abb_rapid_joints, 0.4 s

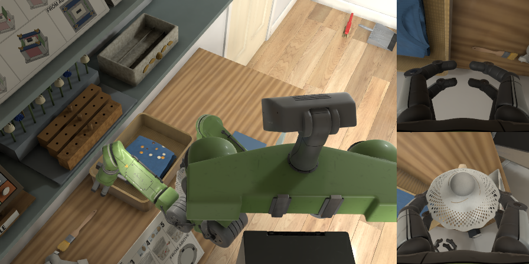R joints -48 27 14 66 75 -138 -92, 357 238 193, -29 21 -93, -91 -36 20, 112, tips 18 -64 147, 18 64 147, -18 64 147, -18 -62 147. L joints 51 -22 63 62 28 -105 -41, 350 568 165, 12 28 -95, -93 37 0, 20, tips 18 18 131, 18 -18 131, -18 -18 131, -18 18 130. Torso joints 840. Base. Camera -527 263 1606, 62 -3 -78, 0 -100 3
T_ROB_R: MoveAbsJ [-47.6,26.8,14.0,66.4,74.9,-138.5,-92.2], vmax, fine, tool0;
T_ROB_R: g_MoveTo 112.0;
T_ROB_R: Set_thumb [18.4,-64.5,147.0];
T_ROB_R: Set_index [18.4,63.5,147.0];
T_ROB_R: Set_middle [-18.4,63.6,147.0];
T_ROB_R: Set_ring [-18.4,-62.3,147.0];
T_ROB_L: MoveAbsJ [51.3,-21.8,63.5,62.1,28.0,-104.7,-40.7], vmax, fine, tool0;
T_ROB_L: g_MoveTo 20.2;
T_ROB_L: Set_thumb [18.1,18.0,130.7];
T_ROB_L: Set_index [18.4,-18.2,130.9];
T_ROB_L: Set_middle [-18.4,-18.1,130.6];
T_ROB_L: Set_ring [-18.4,18.0,130.3];
Set_torso [839.9];
Set_base [0.0,0.0,0.0];

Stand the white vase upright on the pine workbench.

T_ROB_R: MoveAbsJ [-52.7,28.0,11.8,68.1,65.3,-138.3,-103.0], vmax, fine, tool0;
T_ROB_R: g_MoveTo 97.0;
T_ROB_R: Set_thumb [17.5,-37.5,149.9];
T_ROB_R: Set_index [19.4,21.6,148.0];
T_ROB_R: Set_middle [-17.4,20.6,147.9];
T_ROB_R: Set_ring [-16.9,-26.2,148.0];
T_ROB_L: g_MoveTo 20.4;
T_ROB_L: Set_index [18.4,-18.1,131.0];
T_ROB_L: Set_middle [-18.4,-18.2,130.6];
T_ROB_L: Set_ring [-18.4,18.0,130.2];
